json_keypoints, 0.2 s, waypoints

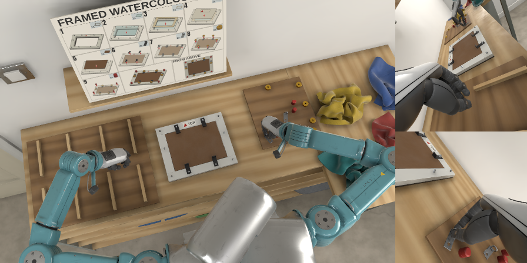R 475 -254 847, 0 0 -100, 95 31 0, 0, tips 15 39 125, 16 54 126, 7 44 74. L 473 292 908, 0 0 -100, -36 93 0, 5, tips 15 -37 125, 24 -57 125, 6 -57 126. Base. Camera 65 119 2159, 35 -9 -93, -25 -97 0
{"right": {"points": [475.0, -254.1, 967.5, 465.3, -257.3, 847.5, 484.3, -251.2, 847.4], "thumb": [15.1, 39.4, 124.8], "index": [16.2, 54.2, 126.2], "middle": [6.6, 43.7, 74.1]}, "left": {"points": [472.7, 291.4, 1028.4, 468.4, 303.4, 908.4, 477.5, 279.6, 908.4], "thumb": [15.1, -36.8, 124.7], "index": [23.7, -57.1, 125.2], "middle": [5.9, -57.5, 125.5]}, "base": [0.0, 0.0, 0.000]}

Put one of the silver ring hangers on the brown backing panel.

{"right": {"points": [475.1, -253.6, 969.0, 465.4, -256.8, 849.0, 484.4, -250.6, 848.9], "thumb": [15.1, 43.8, 122.9], "index": [16.8, 48.7, 124.2], "middle": [6.6, 44.0, 73.3]}, "left": {"points": [472.6, 291.4, 1028.4, 468.3, 303.4, 908.4, 477.5, 279.7, 908.5], "thumb": [15.2, -36.8, 124.8], "index": [23.7, -57.3, 124.8], "middle": [5.9, -57.4, 125.6]}}
